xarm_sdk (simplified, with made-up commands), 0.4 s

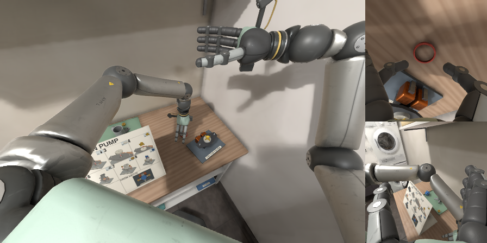R 474 87 603, -23 97 -7, 97 23 -2, 126, tips 0 -75 145, 23 74 147, 0 74 147, -23 74 147. L 619 182 56, 0 0 -100, 100 8 0, 58, tips 0 39 135, 23 -100 132, 0 -38 137, -23 -102 129. Base. Camera 131 25 730, 62 21 -76, 32 -95 0
right.set_servo_cartesian([474.0, 86.6, 603.3, -165.3, -85.8, 88.5])
right.set_gripper_position(850)
right.move_thumb(0.0, -75.3, 145.1)
right.move_index(23.0, 73.6, 146.7)
right.move_middle(0.0, 73.6, 146.7)
right.move_ring(-23.0, 73.6, 146.7)
left.set_servo_cartesian([619.0, 181.8, 56.2, 179.8, 0.1, 94.6])
left.set_gripper_position(393)
left.move_thumb(0.0, 38.5, 135.3)
left.move_index(23.0, -99.5, 131.9)
left.move_middle(0.0, -37.5, 137.2)
left.move_ring(-23.0, -102.3, 129.1)
base.move(0.0, 0.0, 0.0)

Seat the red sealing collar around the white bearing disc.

right.set_servo_cartesian([474.0, 86.7, 603.0, -165.7, -85.9, 88.9])
left.set_servo_cartesian([617.0, 180.2, 47.4, 179.8, 0.1, 94.6])
left.set_gripper_position(395)
left.move_thumb(0.0, 39.2, 135.5)
left.move_index(23.0, -103.6, 127.9)
left.move_middle(0.0, -37.2, 137.2)
left.move_ring(-23.0, -102.7, 128.8)
base.move(0.1, 0.0, 0.0)
